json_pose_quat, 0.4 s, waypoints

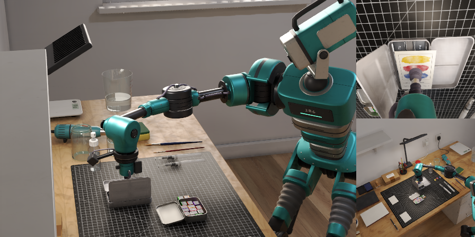R 617 -348 28, 1 0 -100, -55 -84 -1, 0. Camera 1736 526 823, -78 -49 -38, -53 85 0
{"arm": {"position": [0.617, -0.348, 0.028], "rotation": [0.003, -0.958, 0.287, -0.002], "gripper": 0.000}}

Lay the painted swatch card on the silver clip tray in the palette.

{"arm": {"position": [0.622, -0.339, 0.021], "rotation": [0.001, -0.958, 0.287, 0.002]}}
